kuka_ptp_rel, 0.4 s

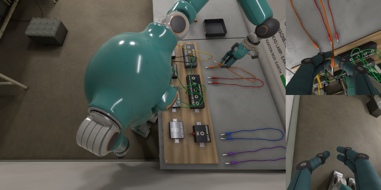R joints 21 0 125 24 90 42 20, -128 -315 360, -67 7 -74, -38 82 43, 17, tips 0 -18 145, 12 16 146, -12 16 146. L joints 79 105 -72 120 112 -77 125, 331 371 927, -18 -16 -97, 9 -99 14, 5, tips 0 10 145, 12 -10 146, -12 -13 147. Torso joints 452. Base. Camera 193 -199 1580, -22 29 -93, 86 50 -5

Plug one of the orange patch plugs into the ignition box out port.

R: PTP_REL {A1 -0.02, A2 0.02, A3 -0.01, A4 -0.05, A5 -0.01, A6 -0.01, A7 0.03}
R: GRIP(16.7)
L: PTP_REL {A1 0.87, A2 -4.71, A3 3.04, A4 -6.33, A5 12.26, A6 -8.26, A7 -25.27}
L: GRIP(0.0)
